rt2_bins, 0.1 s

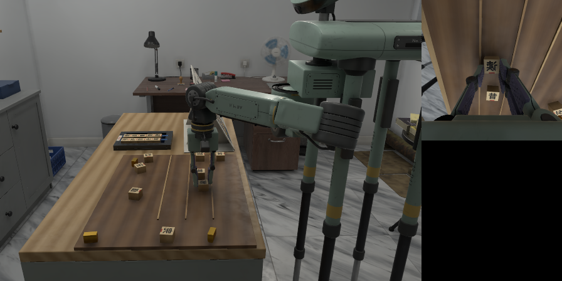R 505 141 43, 0 0 -100, 99 10 0, 29. Base. Camera 488 1073 508, -1 -94 -35, -100 1 0

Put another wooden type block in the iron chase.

0 128 128 131 128 128 128 210 128 128 128
